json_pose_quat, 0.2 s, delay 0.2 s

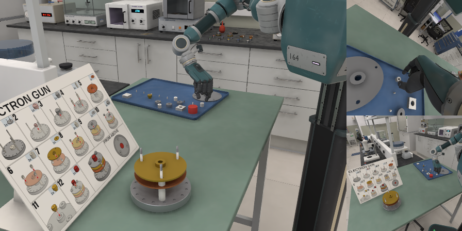R 151 -428 46, 0 0 -100, -38 93 0, 12, tips 15 28 125, 15 66 126, 6 44 74, -10 40 66, -22 39 59. Base. Camera 805 635 523, -40 -82 -41, -90 44 -1
{"arm": {"position": [0.151, -0.428, 0.046], "rotation": [0.001, -0.192, 0.981, -0.001], "gripper": 0.012, "thumb": [0.015, 0.028, 0.125], "index": [0.015, 0.066, 0.126], "middle": [0.006, 0.044, 0.074], "ring": [-0.010, 0.040, 0.066], "little": [-0.022, 0.039, 0.059]}, "base": [0.000, 0.000, 0.000]}

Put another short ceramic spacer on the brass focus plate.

{"arm": {"position": [0.151, -0.429, 0.037], "rotation": [0.002, -0.192, 0.981, -0.001], "middle": [0.006, 0.043, 0.073], "little": [-0.021, 0.039, 0.059]}}
